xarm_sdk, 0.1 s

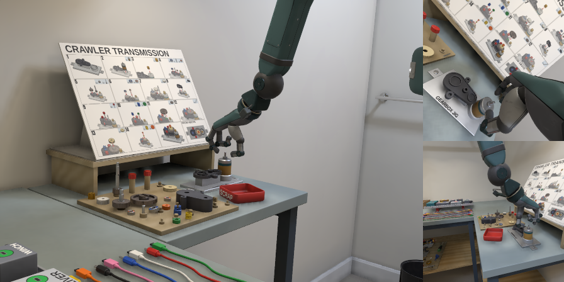R 605 -190 72, 2 -9 -100, 97 -25 4, 24, tips 16 20 107, 16 74 108, 6 44 70. Base. Camera 125 1036 336, 39 -91 -17, -92 -40 5
arm.set_servo_cartesian([605.2, -190.0, 72.3, 177.7, 4.7, 75.4])
arm.set_gripper_position(214)
arm.move_thumb(16.1, 19.7, 106.8)
arm.move_index(16.3, 74.0, 107.8)
arm.move_middle(6.1, 43.6, 70.2)
base.move(0.0, 0.0, 0.0)

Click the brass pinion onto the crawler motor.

arm.set_servo_cartesian([613.9, -170.7, 103.8, 177.7, 4.7, 77.2])
arm.move_thumb(16.1, 19.9, 106.8)
arm.move_index(16.9, 74.1, 107.6)
arm.move_middle(6.1, 43.7, 73.8)
base.move(0.2, 0.0, 0.0)
